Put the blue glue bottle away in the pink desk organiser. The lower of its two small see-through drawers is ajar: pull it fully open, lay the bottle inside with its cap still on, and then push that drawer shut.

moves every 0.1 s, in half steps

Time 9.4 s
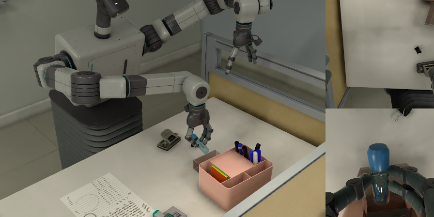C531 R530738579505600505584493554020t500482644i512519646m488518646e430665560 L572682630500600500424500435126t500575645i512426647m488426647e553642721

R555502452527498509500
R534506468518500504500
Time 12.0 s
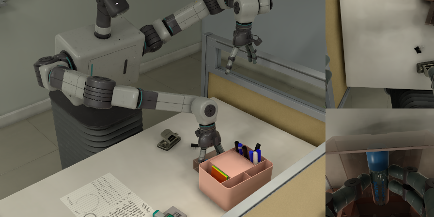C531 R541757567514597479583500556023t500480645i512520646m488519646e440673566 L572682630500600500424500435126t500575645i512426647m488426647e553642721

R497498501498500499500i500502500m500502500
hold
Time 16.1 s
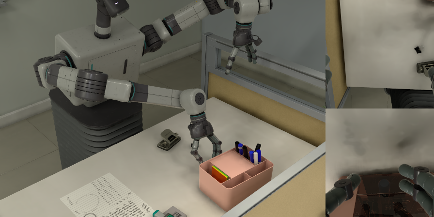C531 R536747570522592468582500557056t500463646i512536647m488537646e434663563 L572681630500600500424500435126t500575645i512426647m488426647e553642721

R472406538525500517500i500512500e490470502
R479426528520500514500m500506500e496484503
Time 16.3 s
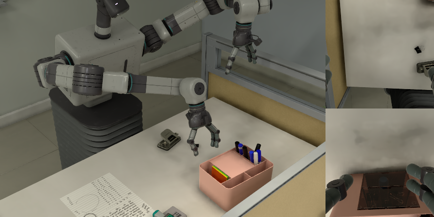C531 R533737574517595475582500557075t500453646i512545647m488546646e432659563 L572682630500600500424500435126t500575645i512426647m488426647e553642721

R487450518515500510500e502490505
R491476509
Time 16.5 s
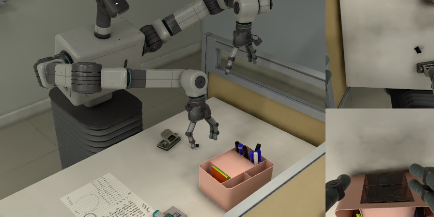C531 R531732576513597480582500557079t500452646i512547647m488547646e431657564 L572682630500600500424500435126t500575645i512426647m488426647e553642721

hold
hold
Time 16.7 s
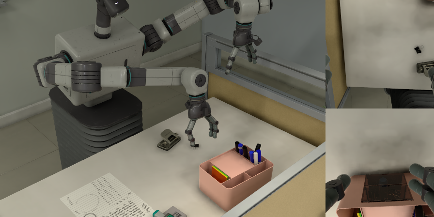C531 R531731577513597482582500557079t500451646i512547647m488547646e431657564 L572682630500600500424500435126t500575645i512426647m488426647e553642721

hold
hold
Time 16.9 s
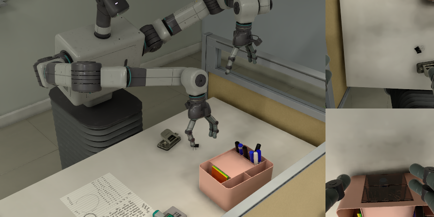C531 R531731577513597482582500557079t500451646i512547647m488547646e431657564 L572682630500600500424500435126t500575645i512426647m488426647e553642721

hold
hold
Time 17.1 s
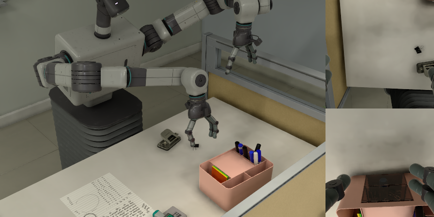C531 R531731577513597482582500557079t500451646i512547647m488547646e431657564 L572682630500600500424500435126t500575645i512426647m488426647e553642721

hold
hold
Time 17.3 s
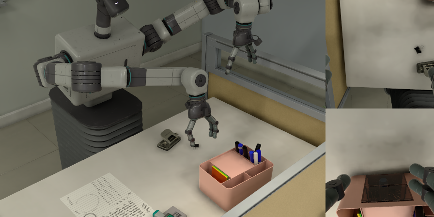C531 R531731577513597482582500557079t500451646i512547647m488547646e431657564 L572682630500600500424500435126t500575645i512426647m488426647e553642721

hold
hold
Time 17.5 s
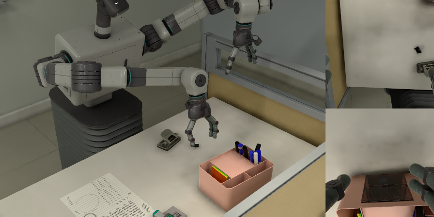C531 R531731577513597482582500557079t500451646i512547647m488547646e431657564 L572682630500600500424500435126t500575645i512426647m488426647e553642721

done
